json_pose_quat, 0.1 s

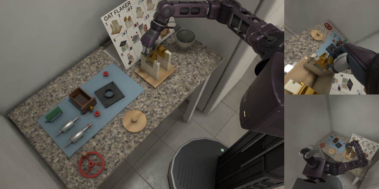R 496 -272 185, -1 0 -100, 49 87 -1, 19, tips 13 25 104, 20 56 105, 5 56 105, -8 36 47, -18 35 43. Base. Camera 367 410 1001, 12 -48 -87, -97 -24 0
{"arm": {"position": [0.496, -0.272, 0.185], "rotation": [0.006, -0.253, -0.967, 0.002], "gripper": 0.019, "thumb": [0.013, 0.025, 0.104], "index": [0.020, 0.056, 0.105], "middle": [0.005, 0.056, 0.105], "ring": [-0.008, 0.036, 0.047], "little": [-0.018, 0.035, 0.043]}, "base": [0.000, 0.000, 0.000]}

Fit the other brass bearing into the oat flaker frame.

{"arm": {"position": [0.496, -0.272, 0.186], "gripper": 0.004, "thumb": [0.014, 0.043, 0.099], "index": [0.018, 0.046, 0.102], "middle": [0.005, 0.048, 0.102], "ring": [-0.008, 0.035, 0.048]}}
